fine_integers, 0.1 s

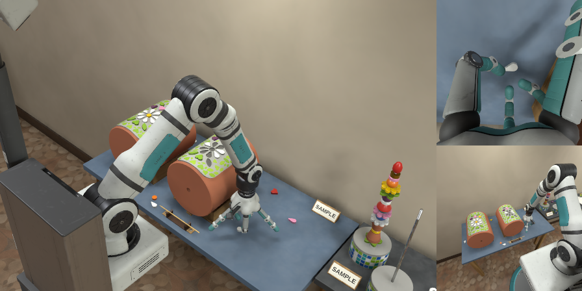R 540 -88 33, 0 0 -100, 74 67 0, 34, tips 0 -25 133, 113 -37 129, 15 20 133, -14 20 133, -113 -37 129. Base. Camera -457 -771 1298, 61 50 -61, 66 -75 4
54049,-8760,3267,12714,28722,22,3366,0,-2465,13289,11298,-3652,12896,1489,2017,13277,-1431,2022,13309,-11287,-3662,12914,0,0,0

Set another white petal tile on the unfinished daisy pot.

53717,-8440,2786,12591,28784,11,2934,0,-2065,13289,11300,-3646,12895,1289,1717,13277,-1231,1622,13309,-11297,-3668,12939,-1,-3,-4
